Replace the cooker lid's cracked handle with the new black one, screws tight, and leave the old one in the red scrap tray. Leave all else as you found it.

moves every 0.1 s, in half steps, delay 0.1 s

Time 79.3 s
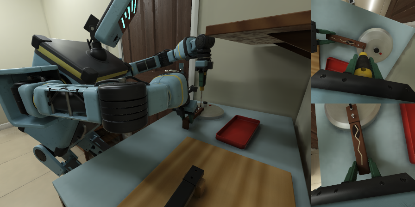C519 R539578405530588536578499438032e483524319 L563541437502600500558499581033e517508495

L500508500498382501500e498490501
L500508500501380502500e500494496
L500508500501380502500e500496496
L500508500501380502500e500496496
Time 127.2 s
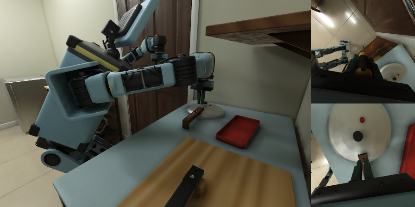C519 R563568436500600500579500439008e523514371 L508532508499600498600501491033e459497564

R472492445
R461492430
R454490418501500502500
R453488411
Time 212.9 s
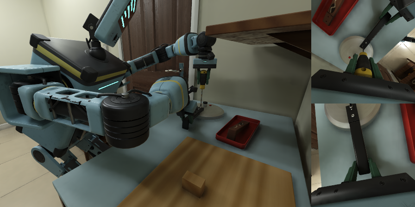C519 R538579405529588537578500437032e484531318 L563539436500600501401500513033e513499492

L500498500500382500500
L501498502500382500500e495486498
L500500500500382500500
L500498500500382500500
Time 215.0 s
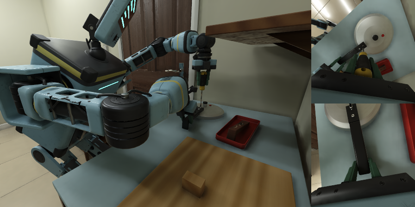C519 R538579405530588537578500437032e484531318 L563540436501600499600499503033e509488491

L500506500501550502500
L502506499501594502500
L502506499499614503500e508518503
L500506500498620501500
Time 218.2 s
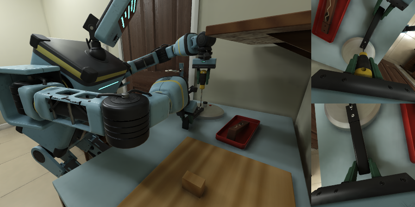C519 R538579405529588536578500437032e484531318 L563539436500600500410500544033e514500493

L500498500500384500500e495486498
L500500500500382500500
L500500500500382500500
L500500500499382498500e496488500
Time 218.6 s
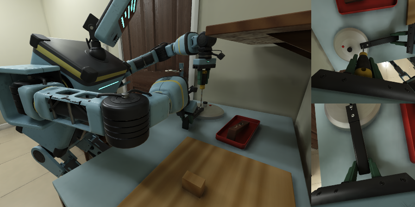C519 R538579405529588536578500437032e484531318 L563539436499600501414500449033e513497492

L501498502499382498500
L498498501500384500500
L500500500500384500500e495486498
L500500500500382500500
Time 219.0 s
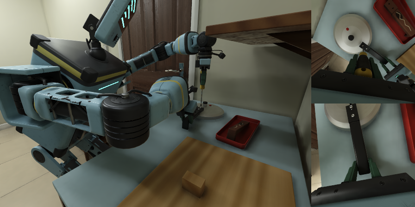C519 R538579405529588536578500437032e484531318 L563539436499600500485500401033e512495492

L500498500499382498500e494484501
L500500500499382498500
L500500500500382500500e492482497
L500500500500384500500
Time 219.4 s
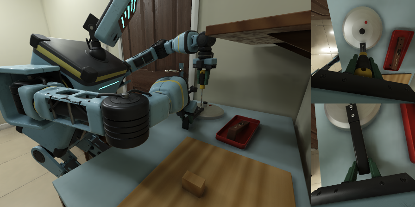C519 R538579405529588536578500437032e484531318 L563539436500600499568499426033e511492492

L500498500500384500500
L500502500500390500500e493484495
L500508500500432500500
L500514500502476499500
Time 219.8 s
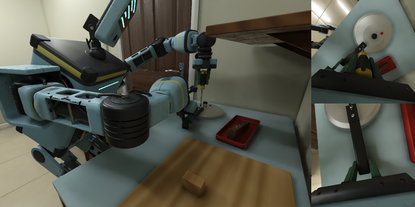C519 R538579405529588536578500437032e484531318 L563539436500600499600500499033e509489491

L500512500
L500506500500500500500
hold
hold
L500506500500550500500
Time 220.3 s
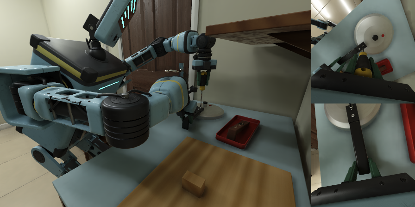C519 R538579405529588536578500437032e484531318 L563540436501600499600499503033e509488491

L500506500500598500500
L500506500499616503500e509518504
L502506499499620503500
L500506500500620500500e508516503
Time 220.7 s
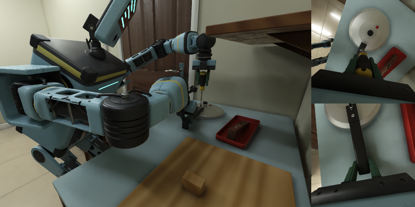C519 R538579405529588536578500437032e484531318 L563540436500600500591500458033e510491492

L500506500498620501500
L502506499498620501500e506516504
L502506499498620501500
L502506499498620501500
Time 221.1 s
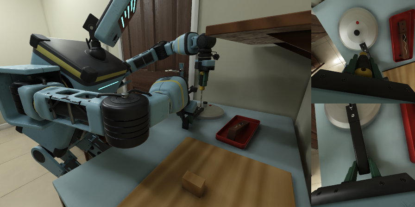C519 R538579405529588536578500437032e484531318 L563540436499600501514501401033e511494492

L502506499498620501500e504514504
L501506497498620501500
L501506497498620501500e504510503
L501506497496620502500
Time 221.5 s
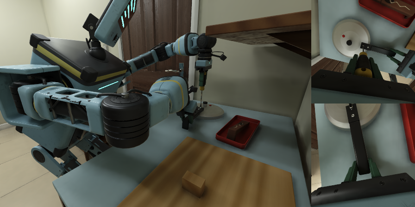C519 R538579405529588536578500437032e484531318 L563540436500600502432501426033e513497492

L501506497496620502500
L501506497496620502500e504512504
L501506497496620502500
L501506497496620502500
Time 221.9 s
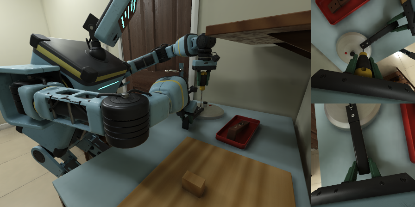C519 R538579405529588536578500437032e484531318 L563540437501600502400500506033e513499492

L500506496496620502500e502514508
L500506496499620503500
L498506496499620503500
L499506498497620504500e503512505
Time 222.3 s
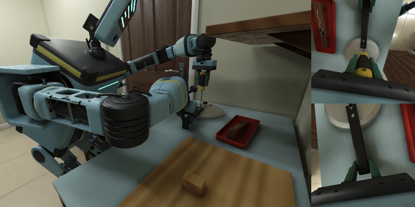C519 R538579405529588536578500437032e484531318 L563540436502600502441499581033e514501493

L499504498497612504500
L499496498497570504500
L499488498498518501500
L499488498498456501500e496492500
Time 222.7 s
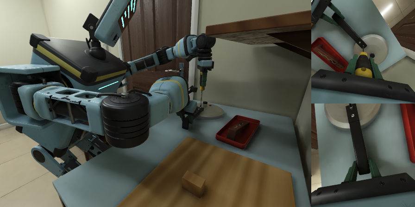C519 R538579405529588536578500437032e484531318 L563540436502600501510499599033e514503493

L500494500498408501500e496488497
L500500500500388500500
L500500500502384499500e496490497
L498498501502382499500
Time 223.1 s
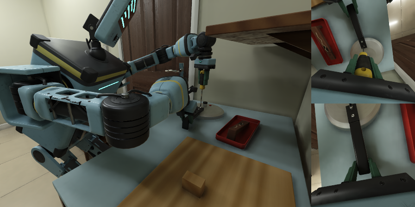C519 R538579405529588536578500437032e484531318 L563539436501600500456500590033e514501493

L498498501499382498500e496490502
L501500502500384500500
L501500502500384500500e496488497
L500500500500382500500
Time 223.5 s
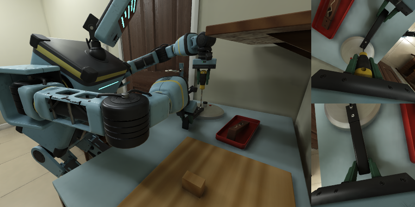C519 R538579405529588536578500437032e484531318 L563539436500600501403500523033e513499492

L500498500499382498500e496488500
L500500500500382500500
L500500500500384500500e495486498
L500500500500384500500
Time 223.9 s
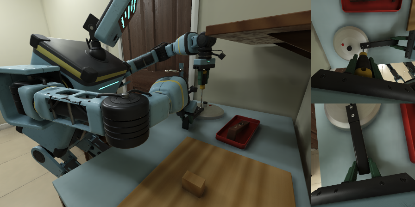C519 R538579405529588536578500437032e484531318 L563539436500600501421500439033e513497492

L499498498499382498500
L500500500500382500500e494488501
L500500500500382500500
L500498500500382500500e493484499
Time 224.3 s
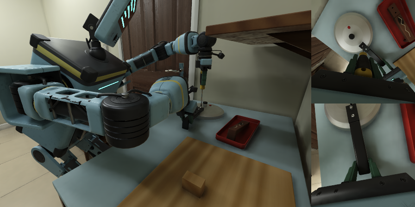C519 R538579405529588536578500437032e484531318 L563539436499600500497500400033e512494492

L500500500500384500500
L500498500499384498500e493484499
L500500500501382497500
L500498500500382500500e493482495
